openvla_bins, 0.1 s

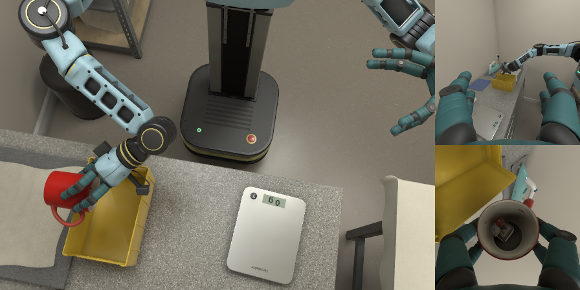R -295 97 857, -80 53 29, -6 41 -91, 68, tips 19 -41 131, 19 43 131, -19 41 131, -19 -40 131. L 296 -93 683, -98 20 1, -18 -92 34, 112, tips 19 66 131, 19 -66 131, -19 -66 131, -19 66 131. Camera 1057, 0 -30 -95

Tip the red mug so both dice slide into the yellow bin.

128 128 129 128 125 128 121 128 128 128 128 128 128 128 128 128 128 128 128 128 128 128 128 128 128 255 128 128 128 128 128 128 128 128 128 128 128 128
